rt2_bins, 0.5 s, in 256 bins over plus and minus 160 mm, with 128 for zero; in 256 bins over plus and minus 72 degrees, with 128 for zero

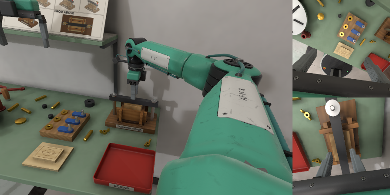R 722 -320 163, 0 0 -100, 95 -30 0, 40. L 683 46 374, 0 0 -100, 0 -100 0, 110. Camera 119 -240 503, 84 -19 -50, -17 -98 10

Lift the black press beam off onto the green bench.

0 129 128 110 128 128 128 163 128 128 128 128 128 128 0
